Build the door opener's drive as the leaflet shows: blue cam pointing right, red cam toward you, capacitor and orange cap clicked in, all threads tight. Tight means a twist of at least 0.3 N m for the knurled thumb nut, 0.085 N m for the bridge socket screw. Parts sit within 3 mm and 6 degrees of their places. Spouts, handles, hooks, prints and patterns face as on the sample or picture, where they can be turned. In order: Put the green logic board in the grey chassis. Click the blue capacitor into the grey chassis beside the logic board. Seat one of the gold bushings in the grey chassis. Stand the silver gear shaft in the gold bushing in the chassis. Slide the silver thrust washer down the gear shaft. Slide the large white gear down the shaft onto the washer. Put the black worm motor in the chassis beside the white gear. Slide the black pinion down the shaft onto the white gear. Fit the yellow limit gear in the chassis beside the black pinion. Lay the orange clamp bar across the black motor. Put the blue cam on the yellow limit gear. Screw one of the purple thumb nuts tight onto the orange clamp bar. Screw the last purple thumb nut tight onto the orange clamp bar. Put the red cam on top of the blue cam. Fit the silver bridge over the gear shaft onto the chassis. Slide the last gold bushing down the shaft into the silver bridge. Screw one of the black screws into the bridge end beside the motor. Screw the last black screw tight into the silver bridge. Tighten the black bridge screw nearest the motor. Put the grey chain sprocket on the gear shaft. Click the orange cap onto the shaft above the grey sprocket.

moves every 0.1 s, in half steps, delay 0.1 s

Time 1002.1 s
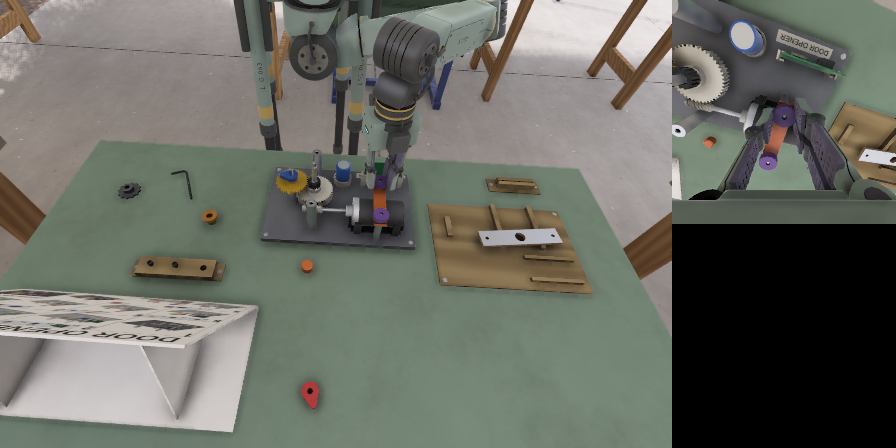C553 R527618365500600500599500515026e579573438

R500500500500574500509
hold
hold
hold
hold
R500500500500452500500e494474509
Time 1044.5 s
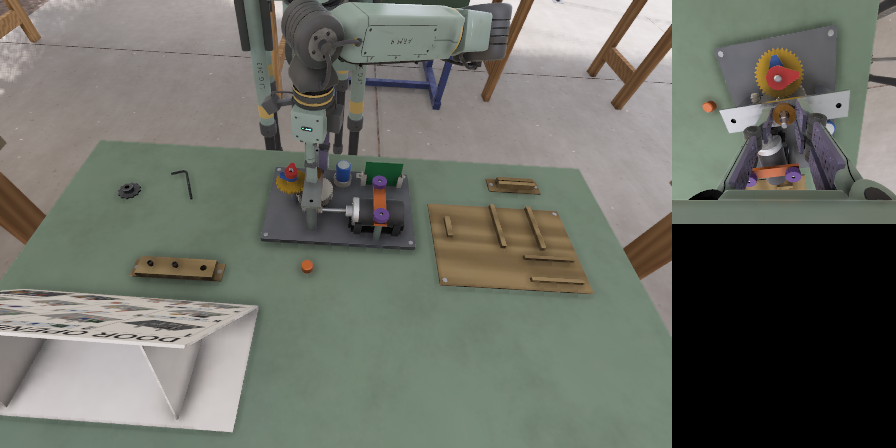C553 R495614368500600500521500598028e571571413

R500512500
R500504500
R500502500
hold
hold
R500502500500500500511
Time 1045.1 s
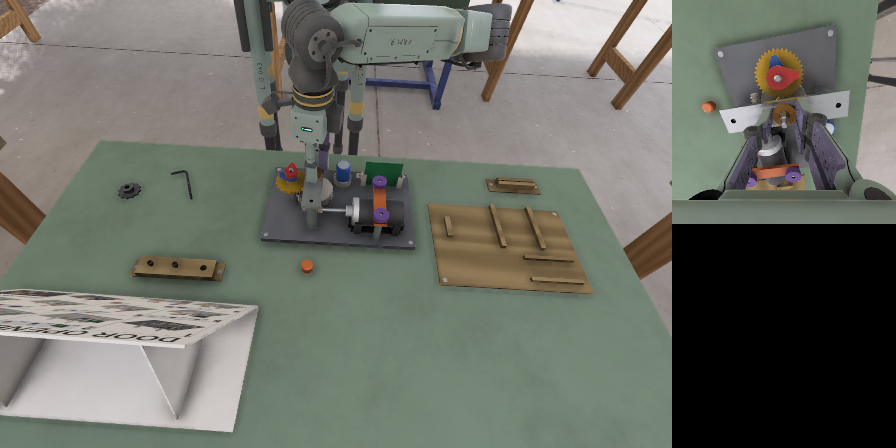C553 R495614368500600500521500598028e571571413

hold
R500500500
hold
hold
hold
R500478500500494500500
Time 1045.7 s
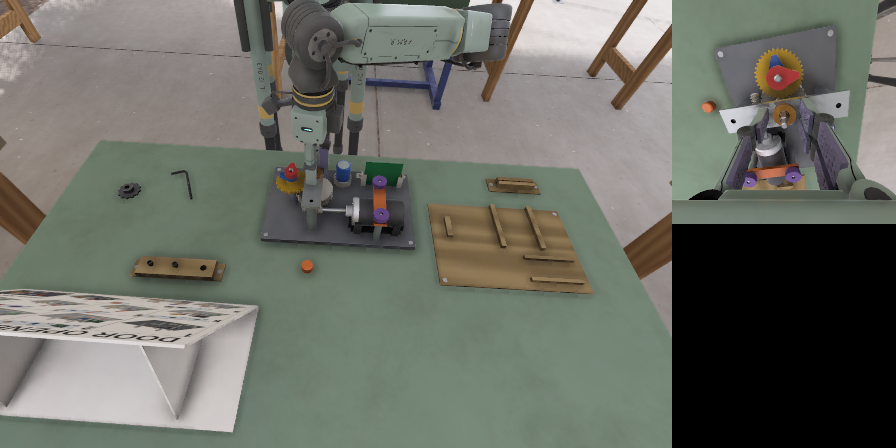C553 R495614368500600500521500598039e571571413

R499454497500486500500
R490428492500470500500
R473418482500454500487
R442440461500444500500
R415480444500440500500e435460422
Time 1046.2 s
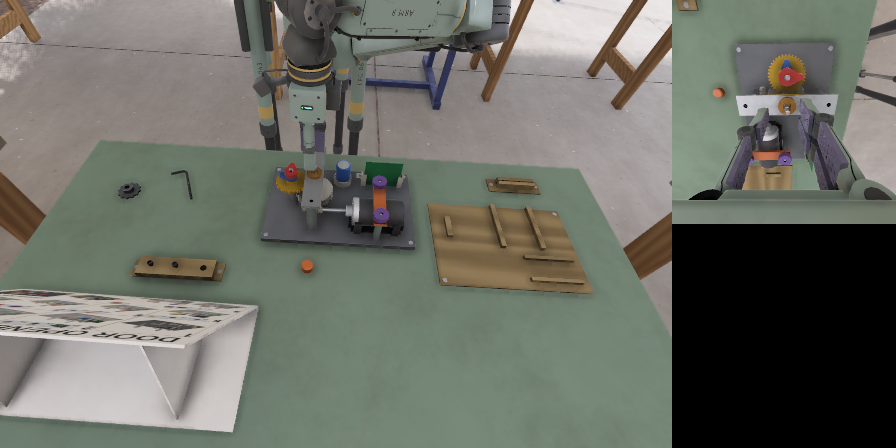C553 R491600366500600500496500600036e564557411

R402516432500438500500e431502390
R399538431500438500500e428526384
R402548434498440499500e426522401
R400550433498438499500e419526407
R399548431497436501500e414528413
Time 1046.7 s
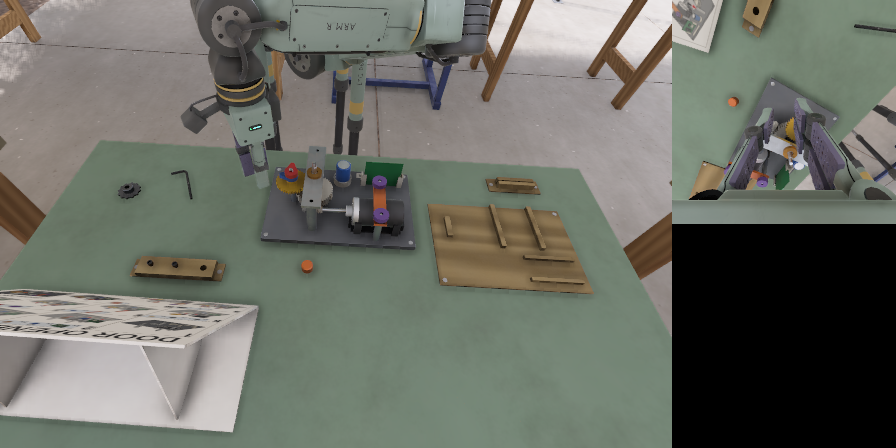C553 R466605349500600501445499584026e544559385

R400550433497438501500e411520427
R402548434497440501500
R402552434497438501500
R414554441498442499500
R429560452498450499500
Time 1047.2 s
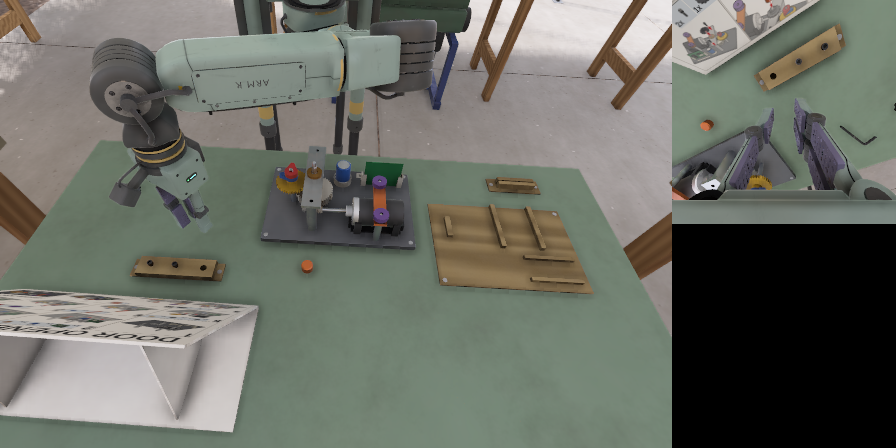C553 R441617333500600501409500542026e520563370

R456554471497466501500
R481544488497482501500
R497526497497492501500
hold
hold
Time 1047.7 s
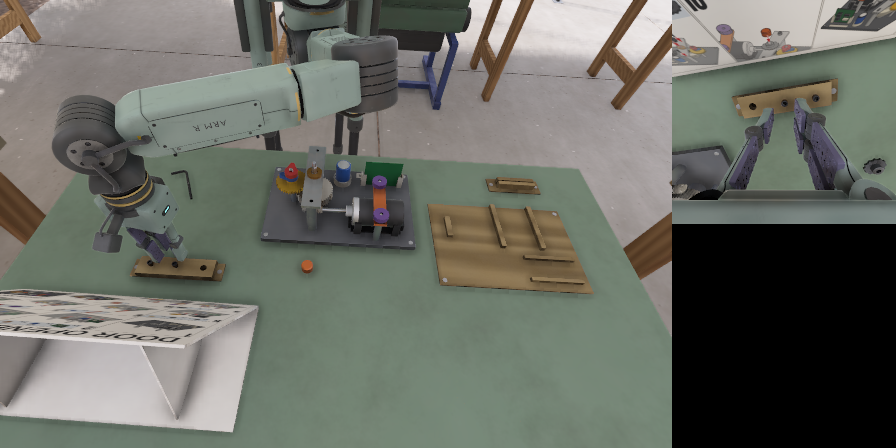C553 R433627328500600500402500521026e515566367

hold
R498514499
R496528498500502500500
R498532499
R500526500
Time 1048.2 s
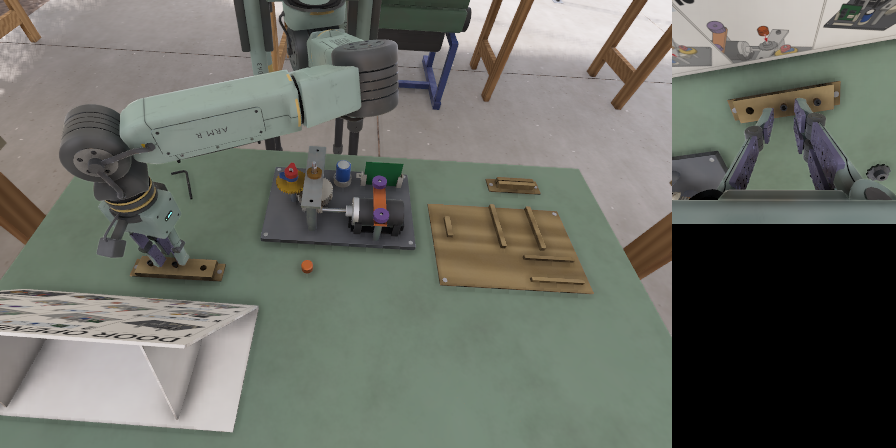C553 R433632327500600500403500522026e514568366

hold
R500504500
hold
R500500500500500500474
hold
hold
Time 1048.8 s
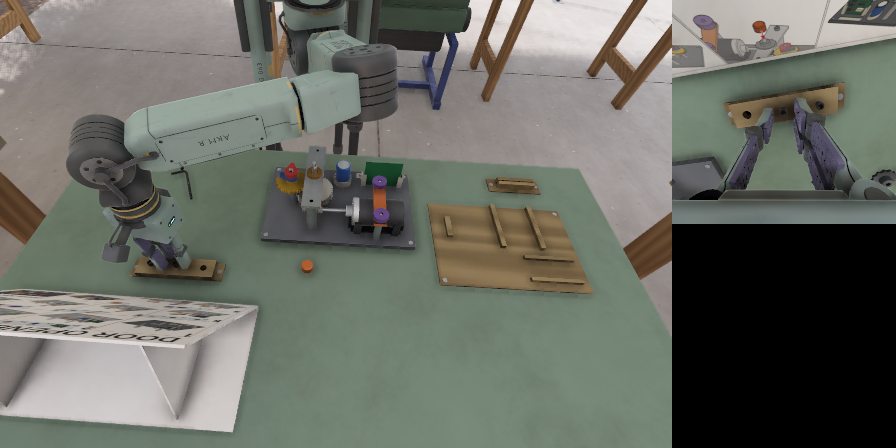C553 R433633327500600500403500522022e515569366

hold
hold
hold
hold
hold
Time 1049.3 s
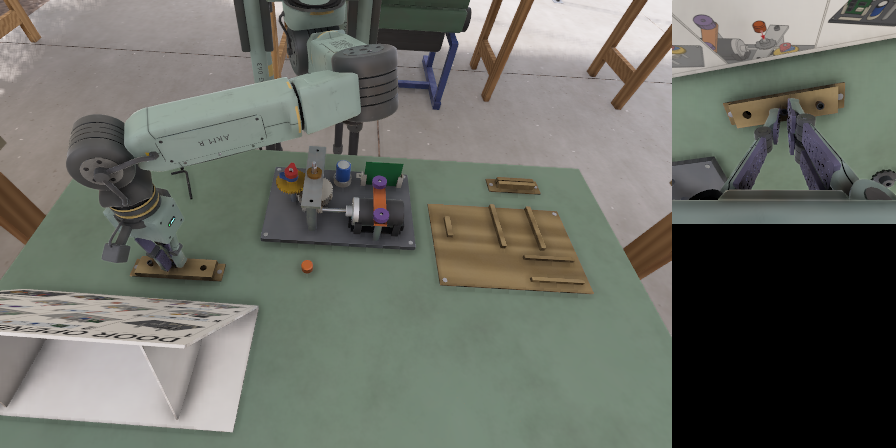C553 R433633327500600500403500522009e515569366

hold
hold
R500482500
R504462502500496500500
R522446509500480500500e523480514
R544444520500462500500e546492519
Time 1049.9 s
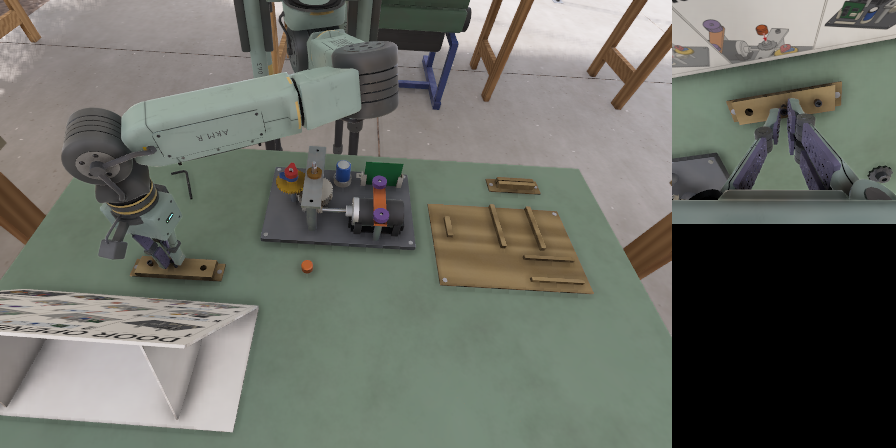C553 R433628328500600500402500520009e516566367

R572448529500446500500e571486533
R594454538500434500500e588490543
R606458543500430500500e596496550
R605462545502432501500
R607464546503432499500
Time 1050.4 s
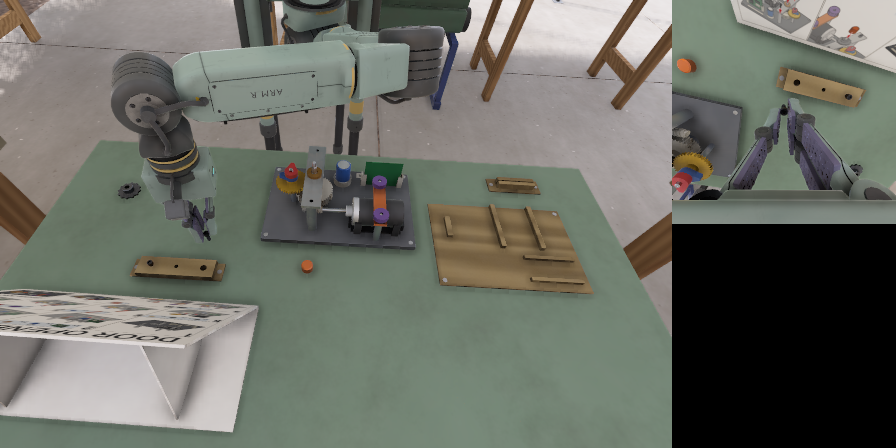C553 R455616336499600498405499468009e538564378

R607464546503432499500e580482574
R605466545501432498500e577502570
R606468543501432498500e573498580
R600478541503436499500e562486586
R592490540503442499500e554486585
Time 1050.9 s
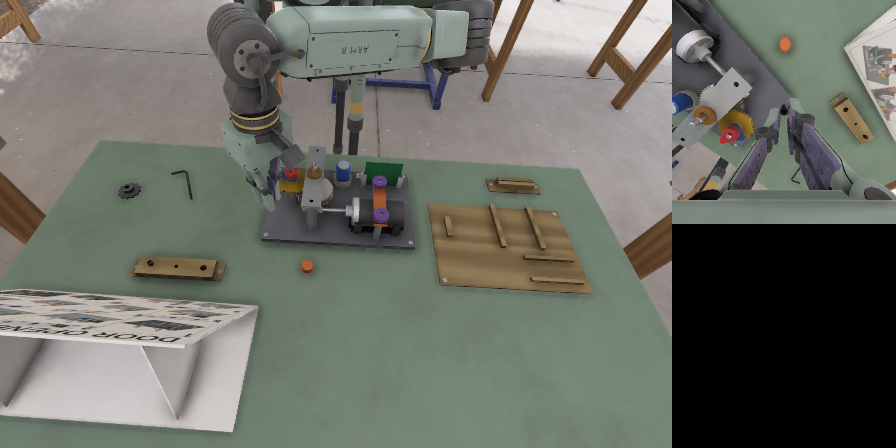C553 R479608346500600498435499424009e555561394

R560512527503458499500e536498556
R528526511501476498500
R506522500
R500510500500498500500
hold
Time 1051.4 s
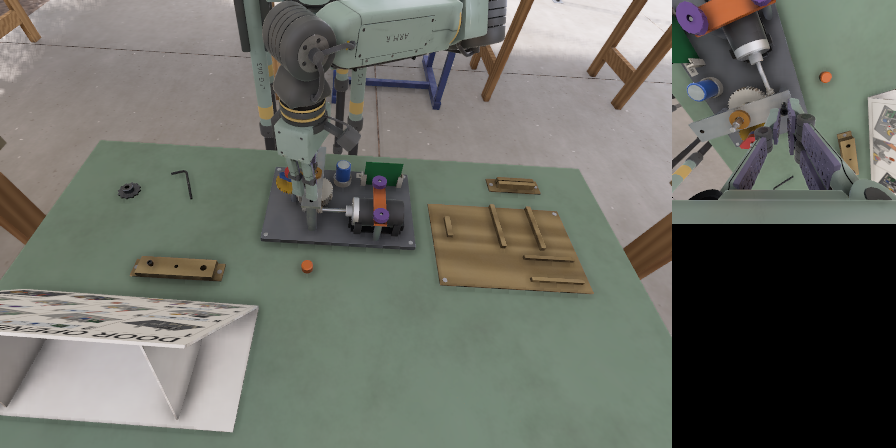C553 R492610351501600499462500407009e563561406

R500500500
hold
R502500501499500502500
R502502501498500506500
R502506501
R501508498
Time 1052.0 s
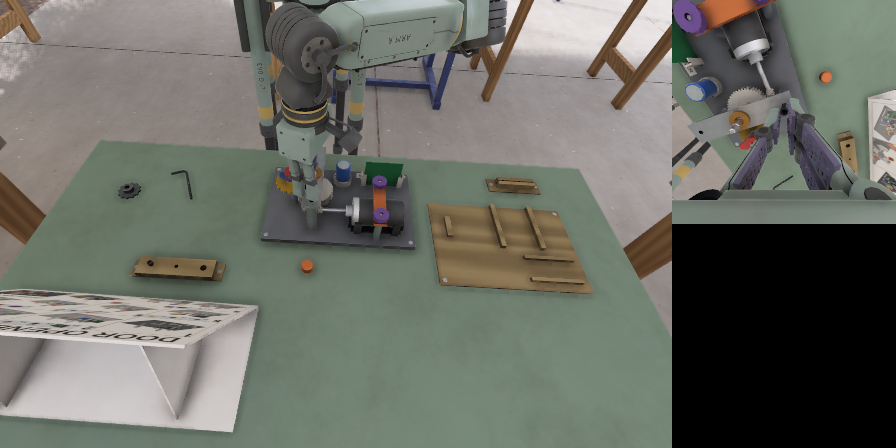C553 R493610351498600498462498407009e565562407

R498510499
R498510499
R500510500
R502510501
R502510501
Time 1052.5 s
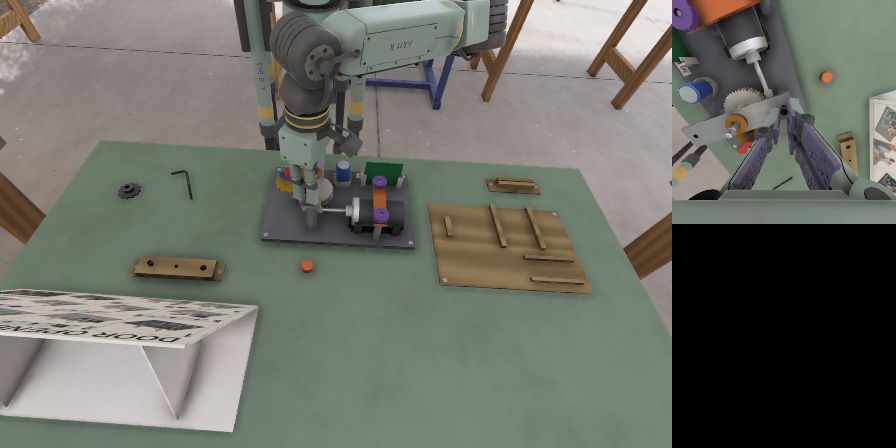C553 R493613351498600498462498407009e565563407

R500510500
hold
hold
R501502503502548496500
R503502503504594495500
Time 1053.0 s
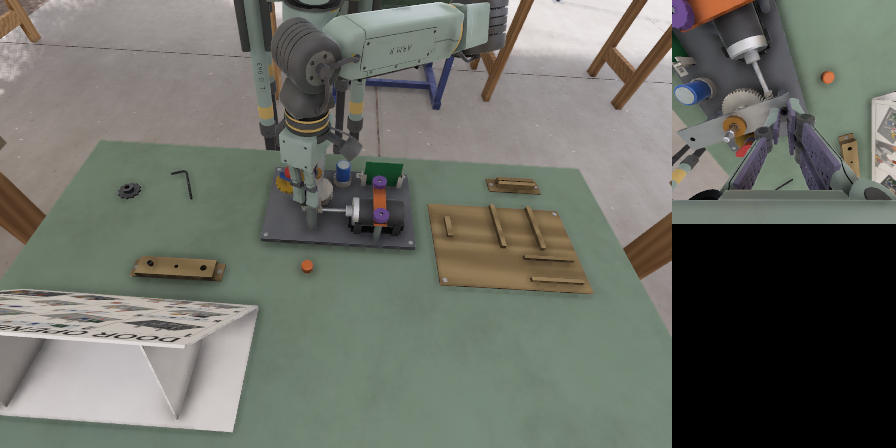C553 R492614351498600498460497408009e565564406

R505502504504618495500
R505502504503618499500e504536484
R506502502500622500500e504520495
R506502500500620500500e502498505
R506502500500620500500e503504503
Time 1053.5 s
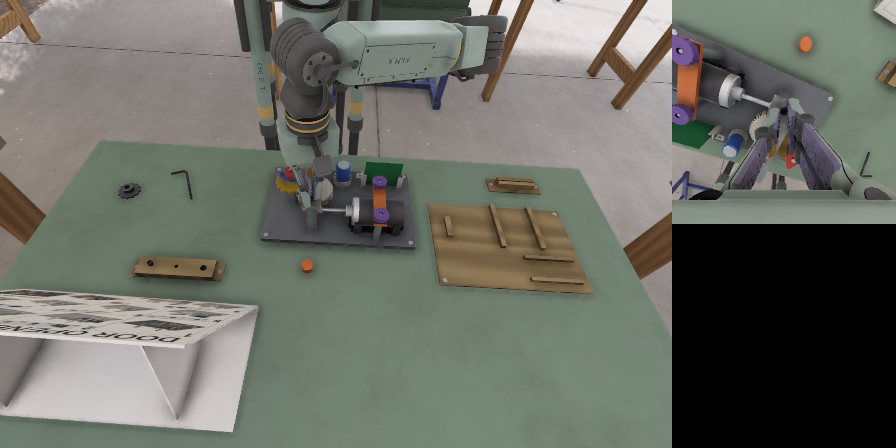C553 R494614352500600500401500488009e566571404

R507502499500620500500e501502503
R505502498502620501500e502504501
R506502496501620498500e500492504
R504502495501620498500e500506496
R504502495500620500500e498498499
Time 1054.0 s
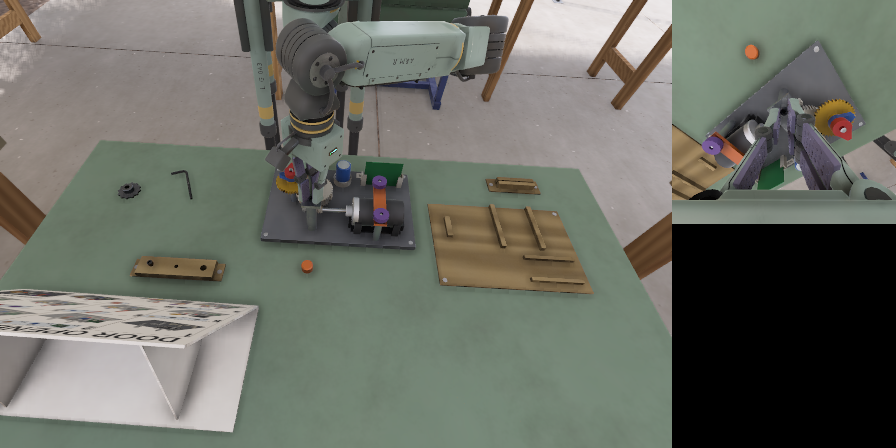C553 R495614352500600500441500581009e567571404

R503502493502622501500e500506496
R500502494500618500500e495496496
R500502494500618500500e497506492
R499502493500618500500e497496497
R498502495500620500500e496500494
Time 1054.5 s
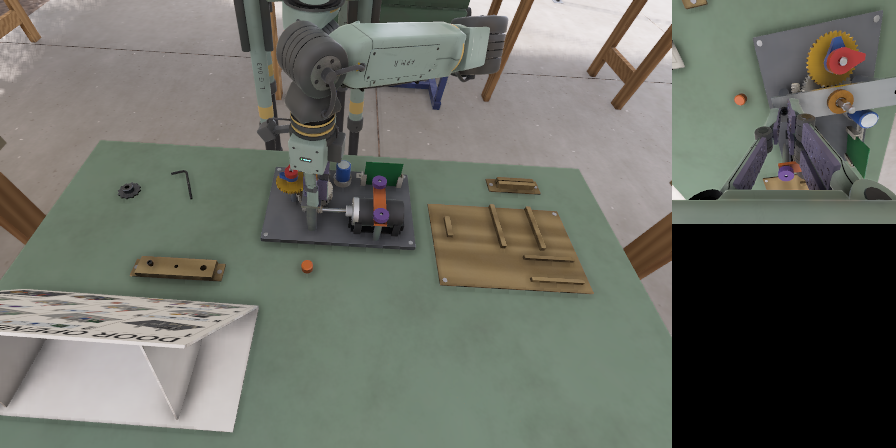C553 R495614350500600500541500591009e566572403

R496502494500622500500e495494496
R495502496500620500500e497504492
R494502498500618500500e495496496
R494502498500618500500
R494502500500620500500e496500494
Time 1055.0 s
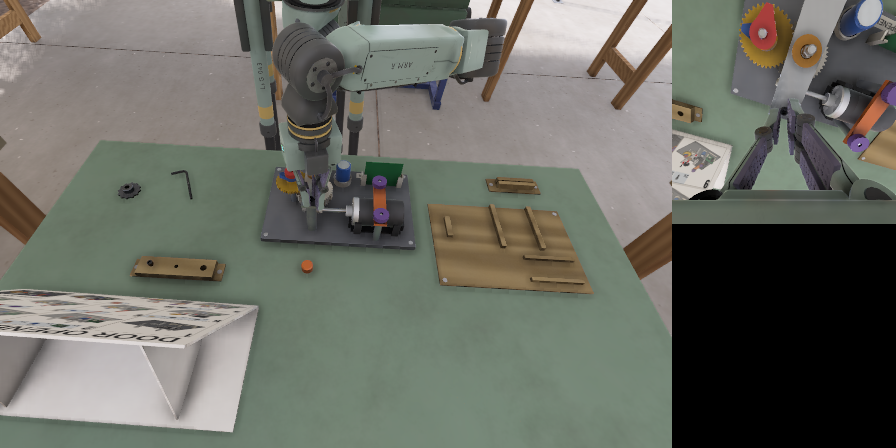C553 R494614349500600500600500508009e565572401

R493502501500620500500e497504492
R495502502500612500510
R497502501500574500508
R498502499500530500500
hold
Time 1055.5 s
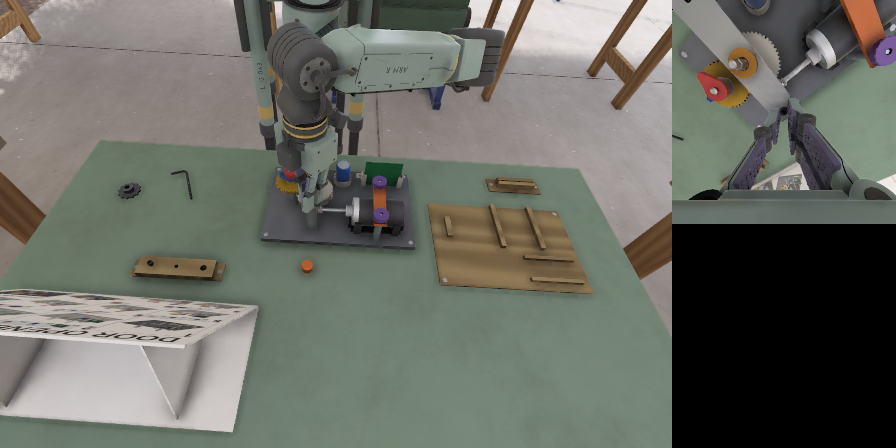C553 R493614350500600500572500430015e565575399

hold
hold
R501500498500450500500
R501498498500400500500e500456522
R503496497498376499500
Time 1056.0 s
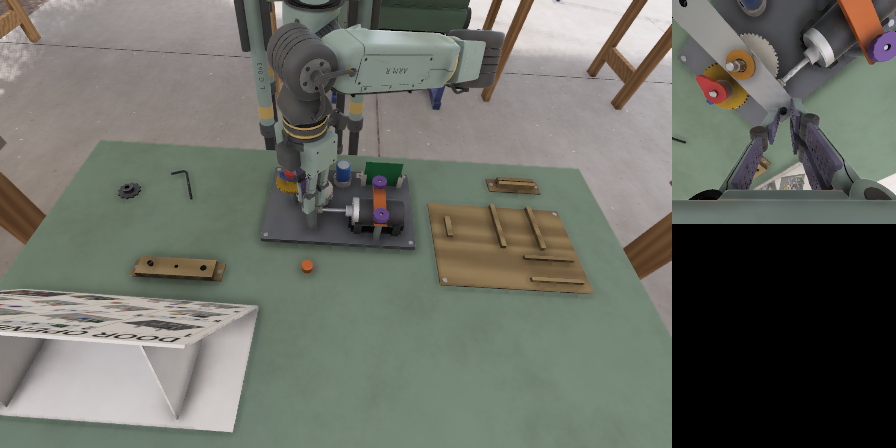C553 R493614349500600501578500438016e565574400

R507496499498376499500
R508498501497374501500
R507500503499374502500e501480518
R505500504500374500500e503496508
R505500504500374500500e502500505
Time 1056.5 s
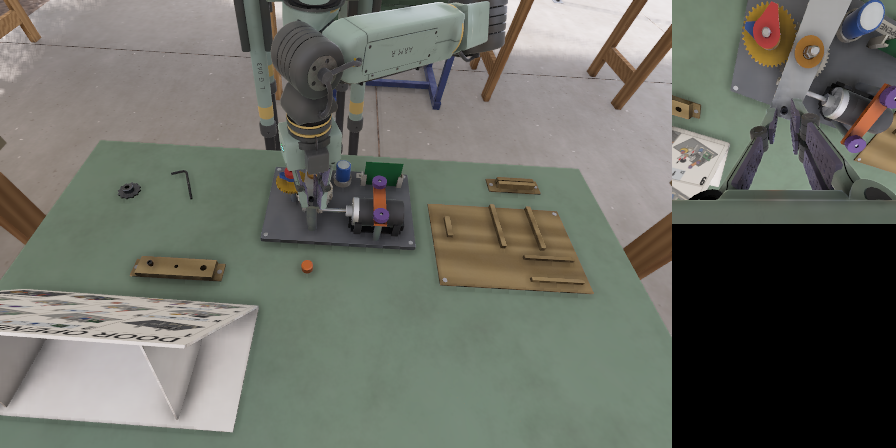C553 R494614349500600500585500552017e564563406

R504500506500376500500e505504504
R504498506500374500500e503496508
R502500505500374500500e503502503
R500500506500374500500e499490508
R497500507500374500500e500496504
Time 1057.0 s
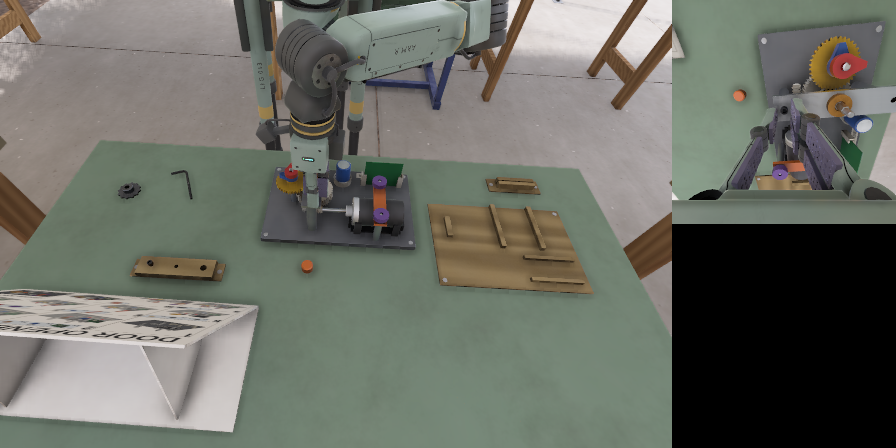C553 R495614351500600500492500600017e565562408

R497498507500374500500e500502500
R496500505500374500500e500500500
R494500504500376500500e497500497
R492500503501376498500e498502495
R493500501500376500500e498502495
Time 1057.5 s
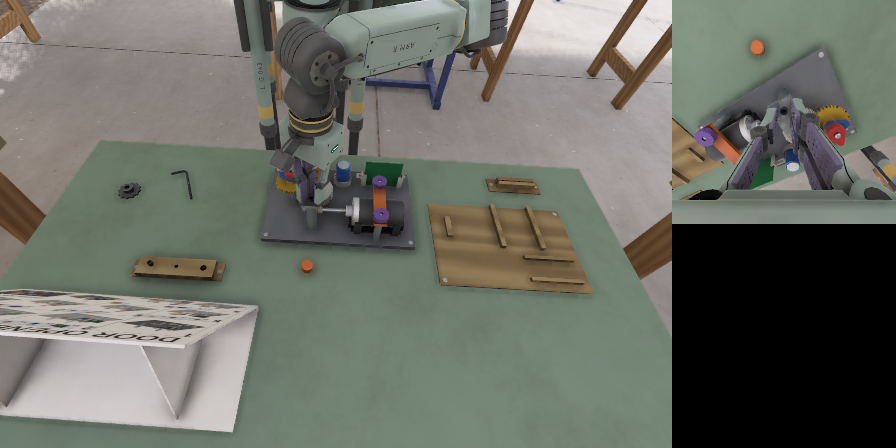C553 R494614352500600500407500537017e565562408

R494500498498374499500e498500495
R494500498498376499500e496500494
R494500498500374500500e497504492
R495500496500372500500e497502492
R496500494500374500500e496498494
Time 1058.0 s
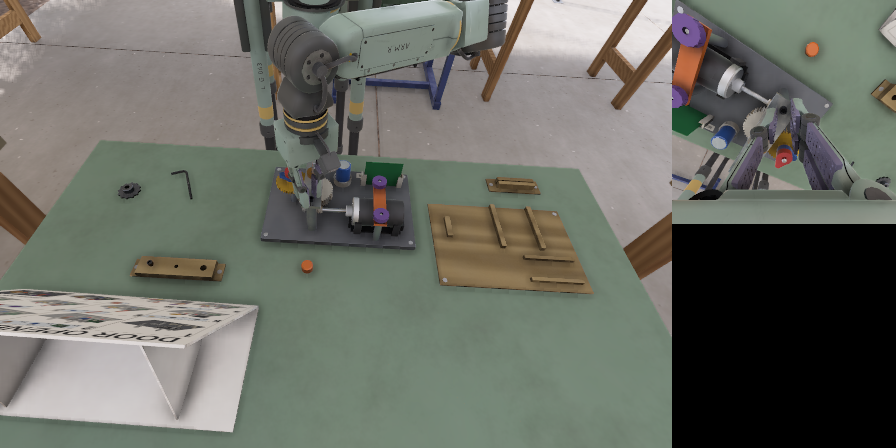C553 R493614352500600500419500441017e564562406

R496502494500376500500e497504492
R498502495500376500500e494488500
R500502494500384500490
R502500496500422500500
R501500498500470500500
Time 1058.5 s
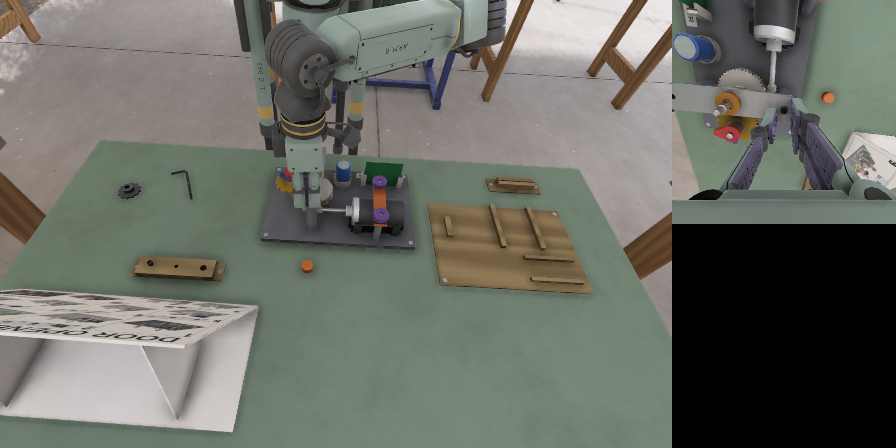C553 R492614350500600500523500403015e562558407

hold
hold
hold
hold
hold
R498500504500550500500
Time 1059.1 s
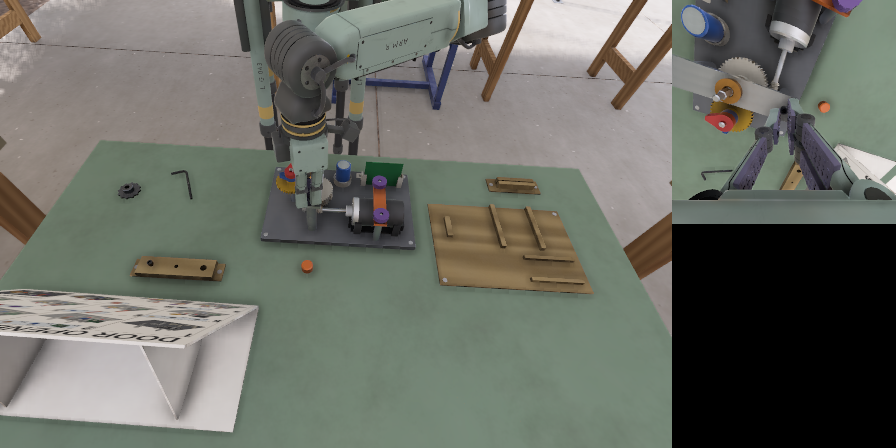C553 R492614350500600500529500404008e562557407

R500500506500598500500e514548482
R501500507500622500500
R501500507500626500500
R504500506502624501500
R505500504502624501500e506524496
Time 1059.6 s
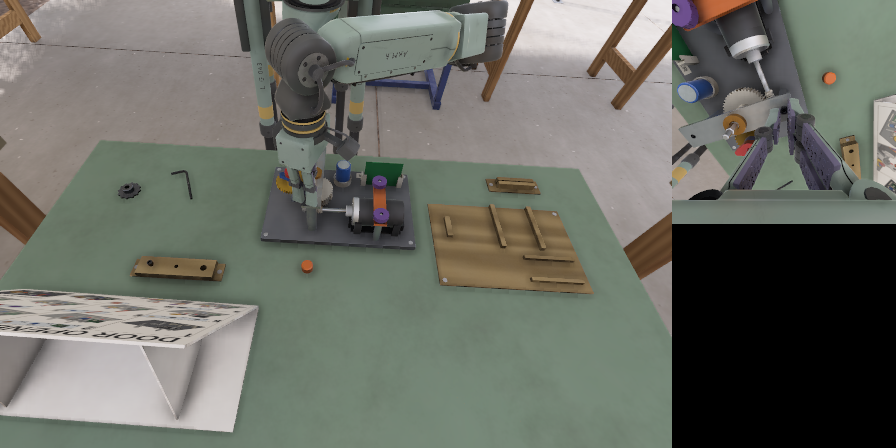C553 R492614352500600500453500412008e565567403

R506500502502626501500e505506504
R506500502500624500500e504500506
R506500500500626500500e503496508
R507500499500622500500e503504503
R506500496502626501500e503502503
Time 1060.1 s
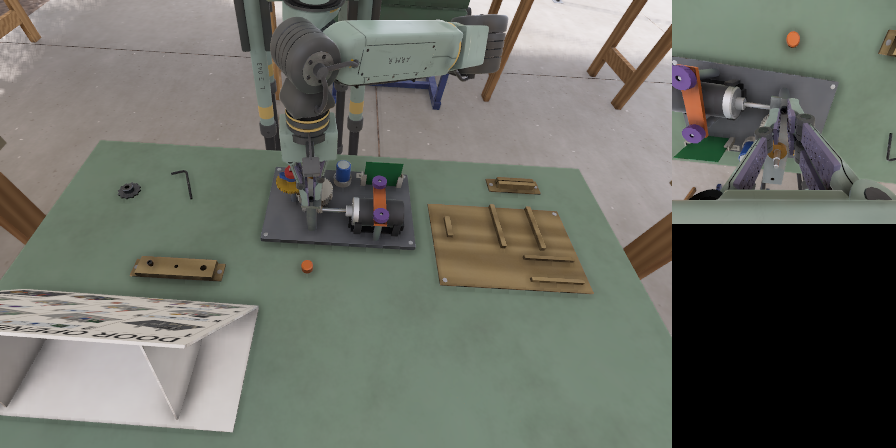C553 R494614352500600500401500513008e566571404

R506500496502624501500e503506499
R504500495500626500500e501496503
R502500494499622502500e499498502
R500500494500624500500e498498499
R499500493500626500500e498504495
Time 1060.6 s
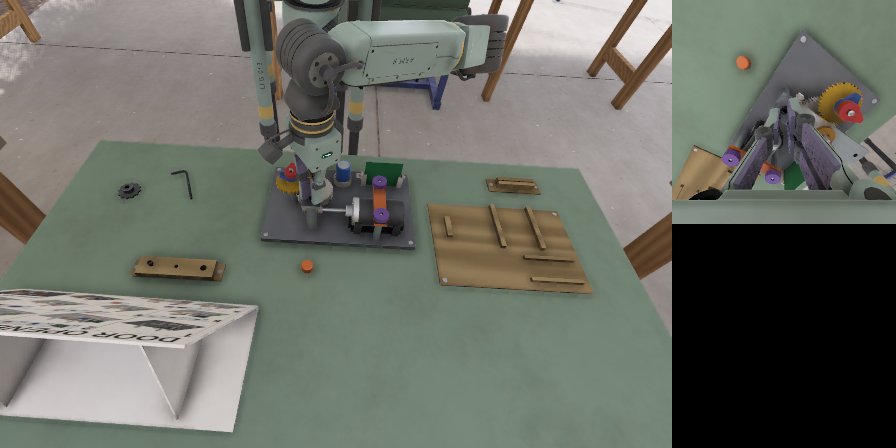C553 R495614351500600500467500594008e566571404

R499500493500624500500e498500495
R496500494502626501500e497496497
R496500494502624501500e496498494
R493500495502624501500e497496497
R493500497499626502500e496502494
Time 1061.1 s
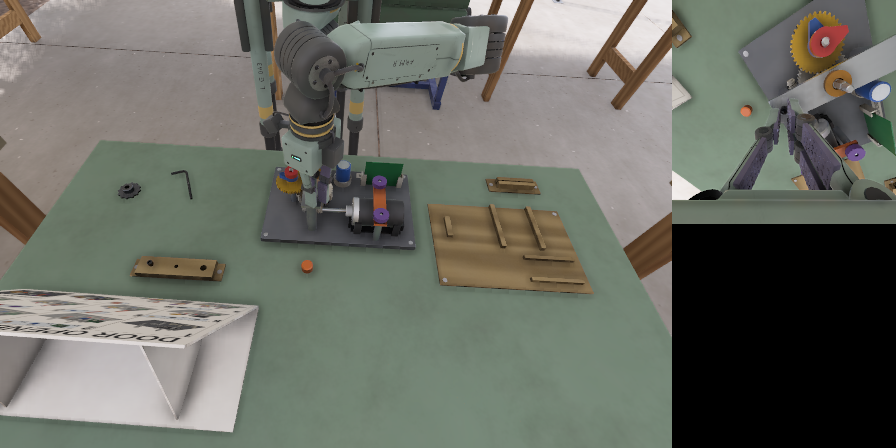C553 R495614349500600500570500572008e565571403

R492500499499624502500e496502494
R492500499502628501500e499506493
R491500501502624501500e496498494
R492498503500624500500e498502495
R494498504500614500508
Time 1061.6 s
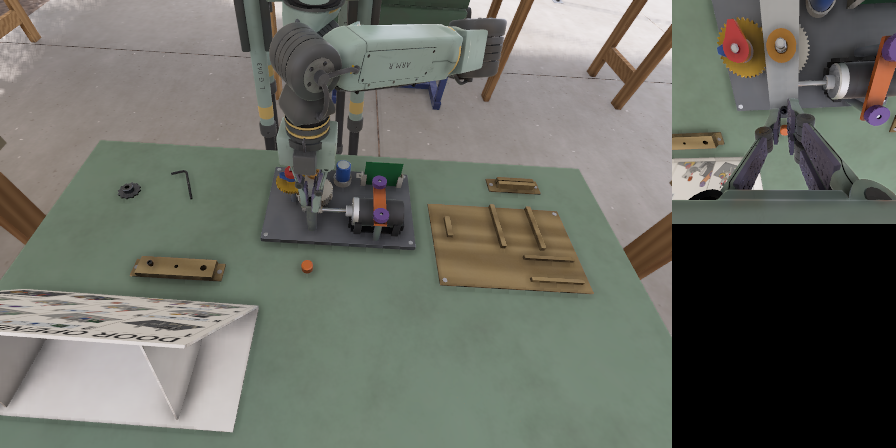C553 R493614349500600500596500471008e565571401

R497498503500578500500
hold
hold
hold
hold
R501498498500452500500
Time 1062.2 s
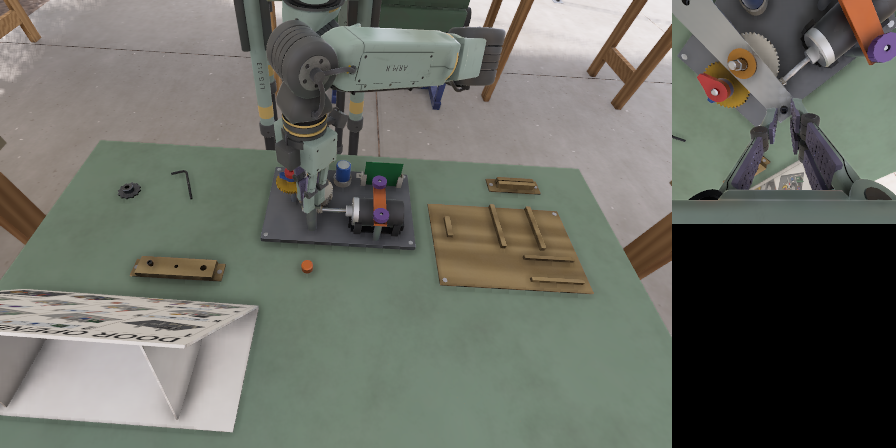C553 R493614349500600500573500432016e565574400

R503498497500402500500e498456521
R507498499500376500500
R508498501500378500500
R506498500500376500500e498464521
R506500502500374500500e500480515
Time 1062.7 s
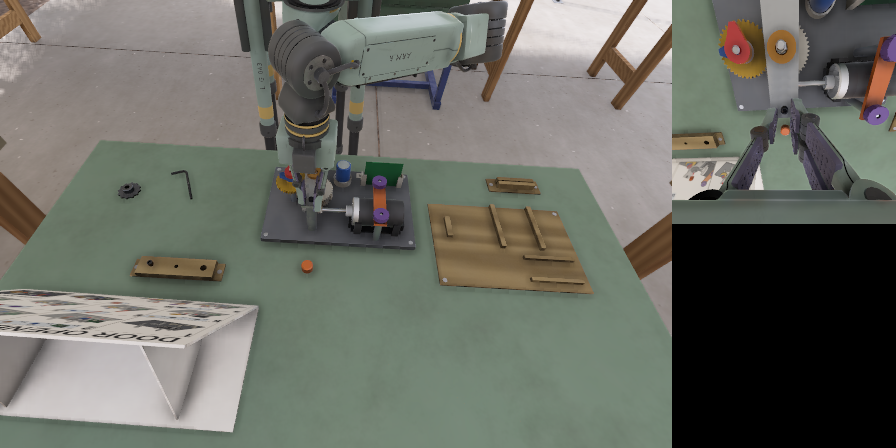C553 R494614349500600500599500513016e564563405

R506500502498376499500e503498508
R505500504498374499500e503498508
R504500506500376500500e504502506
R503500508500374500500e503498508
R501500507500376500500e504502506
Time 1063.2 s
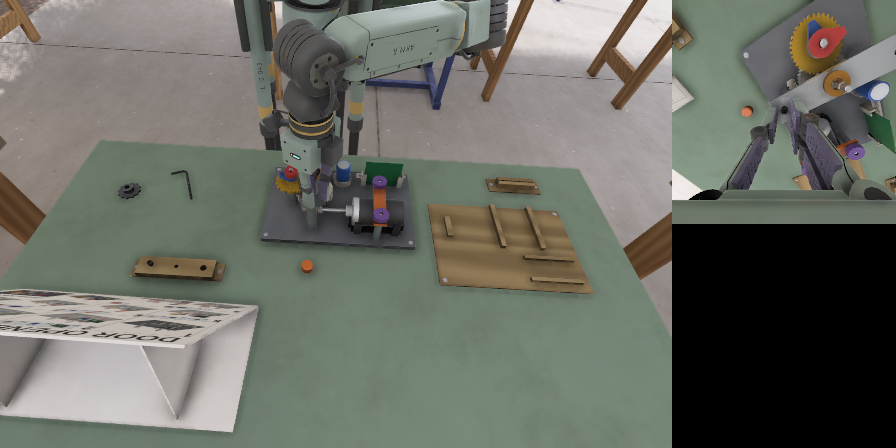C553 R495614350500600500543500590016e565562407

R500500506498376499500e503502503
R498500506500378500500e500496504
R496500505500374500500e500500500
R496500505500376500500e499494502
R494500504498376499500e498498499
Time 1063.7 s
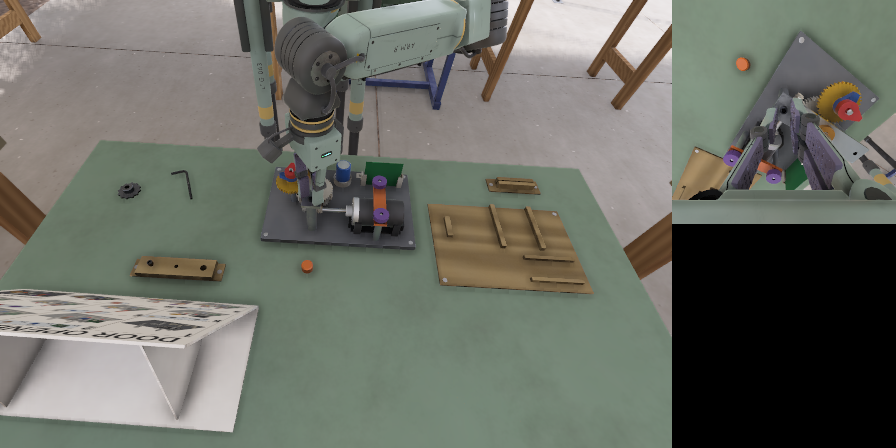C553 R495614352500600500431500572016e565562408

R494500504498372499500e500506496
R493500501500376500500e497500497
R494500500500376500500e496498494
R493500497500376500500e497504490
R493500497500378500500e497500492
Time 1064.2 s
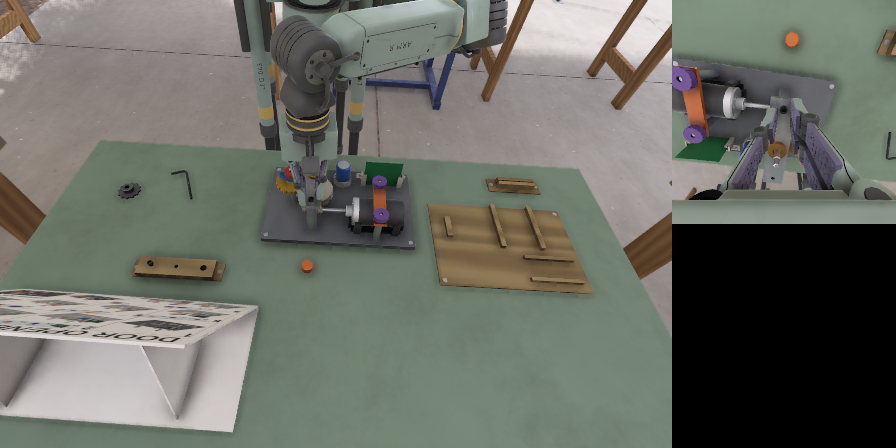C553 R493614352500600500405500469016e564562407

R495500496500376500500e497502492
R498500495500376500500e496496498
R499502493500374500500e498502495
R499502493500376500500
R499502493498384499491e489466511
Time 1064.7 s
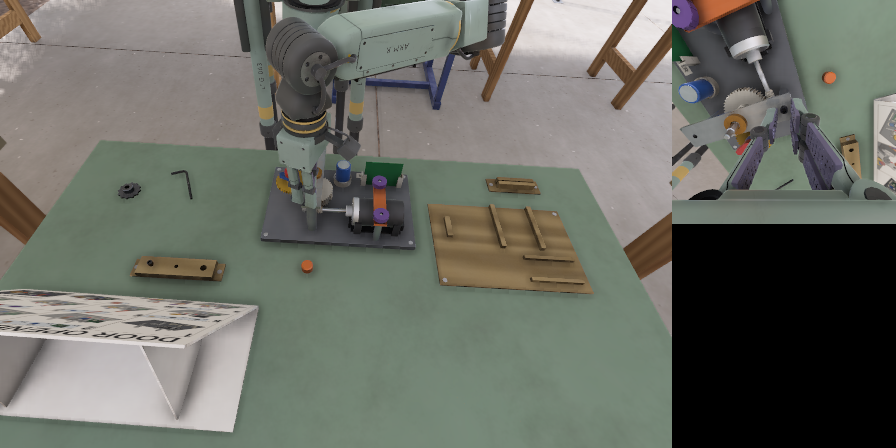C553 R492614351500600500484500401016e563561406

R502502496498424499500
R501500498500470500500
R500500500
hold
hold
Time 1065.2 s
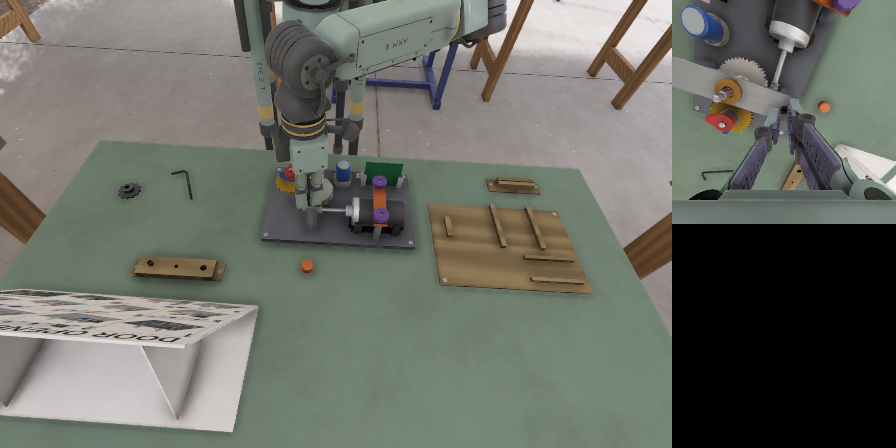C553 R492614350500600500528500404009e562557407

R500500500500500500497
hold
hold
R500500504500550500500
R500500506500598500500
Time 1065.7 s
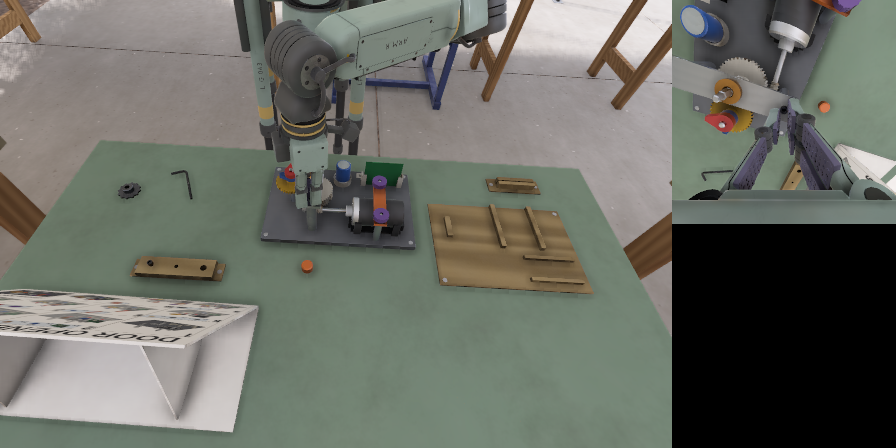C553 R492614350500600500527500404009e562558407

R501500507500624500500e515558478
R501500507500626500500
R504500506502626501500
R505498504502624501500e507528494
R505498504502626501500e504514500
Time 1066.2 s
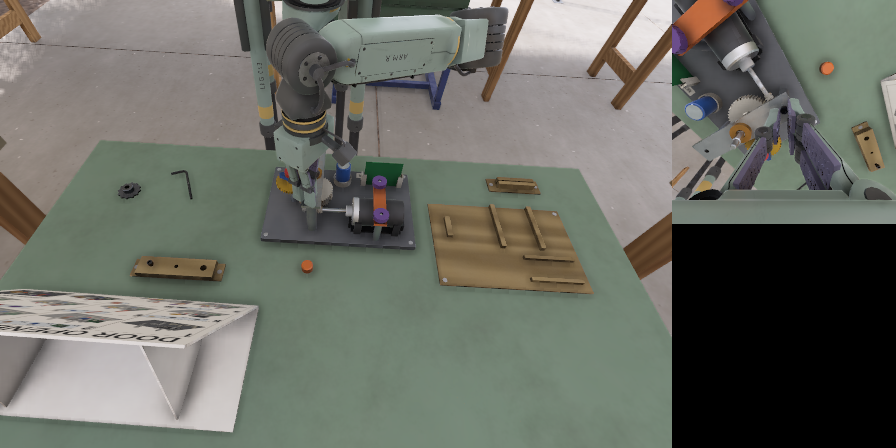C553 R492614352500600500436500423009e565569403

R506498502500624500500e503498508
R506498500500626500500e503496508
R507498499500622500500e502498505
R505498498500626500500e502504501
R506498496500628500500e501506498
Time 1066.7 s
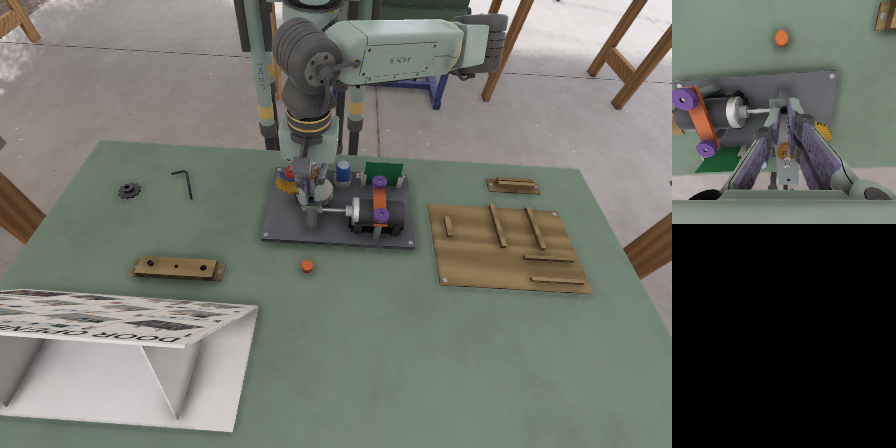C553 R494614352500600500406500533009e566571404

R504498495502626501500e501496503
R502498494502626501500e499500497
R500498494500624500500e497492501
R499498493499624502500e498504495
R499498493500626500500e497498497
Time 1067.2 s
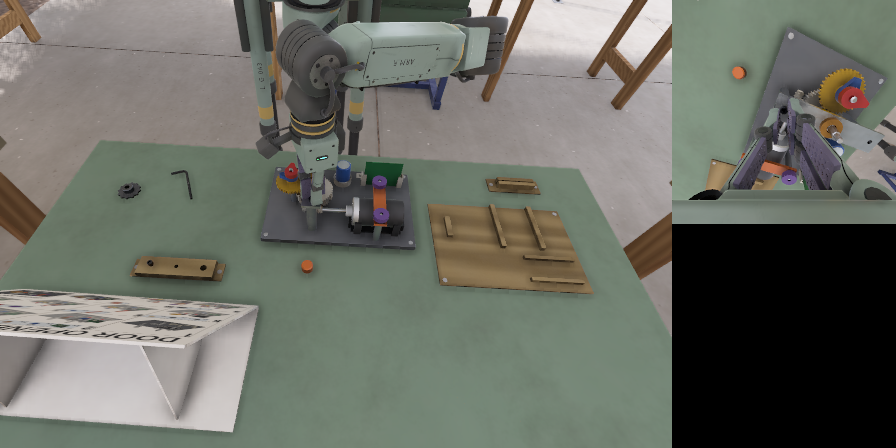C553 R496614351500600500488500599009e566571404

R496498494500624500500e498500495
R496498494500626500500e495494496
R493498495502626501500e497502492
R493498497502624501500e496498494
R492498499502626501500e497504492
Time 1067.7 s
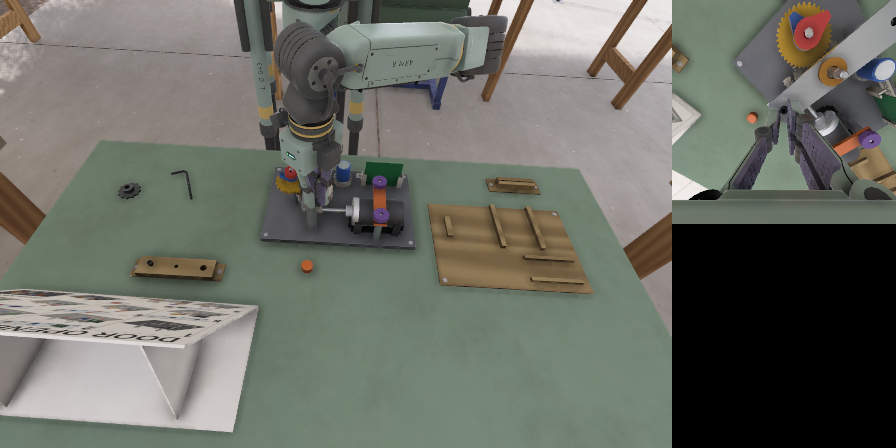C553 R495614349501600500583500556009e565571402

R491498501502626501500e497496497
R493498501502624501500e498516488
R492498503502626501500e498516488
R494498504502616501508e500506496
R497498503500574500500
